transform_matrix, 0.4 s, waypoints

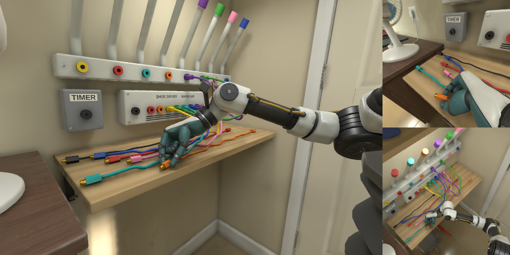R 490 -272 797, -1 62 -78, 100 -3 -4, 5, tips 14 32 125, 16 60 126, 7 44 66, -10 42 58, -22 41 53. Base. Camera 258 113 979, 40 -90 -20, -91 -41 3
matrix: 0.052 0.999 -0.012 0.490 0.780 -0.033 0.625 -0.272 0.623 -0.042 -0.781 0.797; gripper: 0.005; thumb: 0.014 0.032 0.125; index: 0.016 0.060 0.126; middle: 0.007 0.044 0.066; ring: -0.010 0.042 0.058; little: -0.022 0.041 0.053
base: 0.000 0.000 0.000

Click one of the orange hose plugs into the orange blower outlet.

matrix: 0.053 0.999 -0.013 0.490 0.781 -0.033 0.623 -0.272 0.622 -0.043 -0.782 0.796; gripper: 0.000; thumb: 0.016 0.042 0.123; index: 0.017 0.051 0.124; middle: 0.007 0.044 0.065; ring: -0.010 0.043 0.057; little: -0.022 0.041 0.052
